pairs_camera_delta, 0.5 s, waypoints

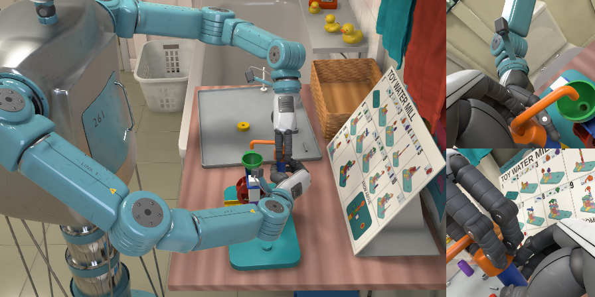R 140 46 1256, -27 -32 91, 96 -20 21, 15, tips 17 32 124, 26 61 125, 5 63 125. L 136 6 1229, 4 81 59, 0 -59 81, 27, tips 15 -25 124, 22 -67 125, 4 -67 125. Base. Camera 930, -4 -81 -59

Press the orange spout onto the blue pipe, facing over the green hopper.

R: position x=+0 y=+9 z=+4 rotation rx=-0.4 ry=+0.6 rz=+0.1 grip=-15 thumb thumb_x=+2 thumb_y=+34 thumb_z=-16 index index_x=-7 index_y=-24 index_z=-11 middle middle_x=-1 middle_y=-13 middle_z=-5 | L: position x=+0 y=-5 z=-5 rotation rx=-0.4 ry=+0.2 rz=-0.2 grip=-14 thumb thumb_x=+4 thumb_y=-38 thumb_z=-15 index index_x=-1 index_y=+25 index_z=-9 middle middle_x=+1 middle_y=+14 middle_z=-5 | base forward=+0 left=+0 turn_left=+0.0
